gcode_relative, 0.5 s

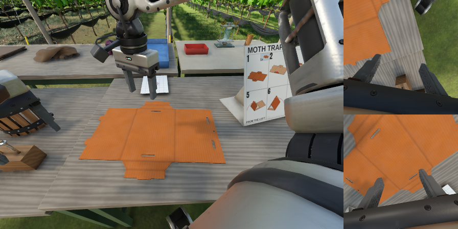R 441 -151 178, 0 0 -100, 88 47 0, 72. L 389 114 187, 1 -1 -100, -42 91 -2, 79. Base. Head -33 44. Camera 109 -45 399, 61 -39 -69, -54 -84 0

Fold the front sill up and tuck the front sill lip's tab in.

T1 G91 G1 X16.0 Y-20.2 Z-54.9 A0.0 B0.2 C-19.8 S60.5
T2 G91 G1 X-35.5 Y-59.8 Z-41.5 A-0.3 B-0.4 C7.8 S70.4
